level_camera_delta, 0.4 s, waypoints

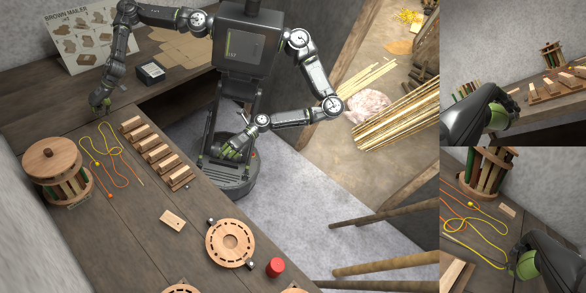R -438 927 899, 1 100 -1, -81 0 -58, 6, tips 15 32 125, 16 62 126, 6 44 74, -10 40 66, -21 39 60. L 93 927 701, -56 78 -29, 44 57 69, 0, tips 15 -41 124, 24 -50 125, 6 -50 125, -10 -41 60, -22 -40 55. Base. Camera 1001, 7 77 63, 100 -9 0

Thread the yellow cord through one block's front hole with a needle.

R558496413500493500501t500500500i500500500r500500500l500500500 L500500500t501498499i500502499m500501499l500500500 B500500500
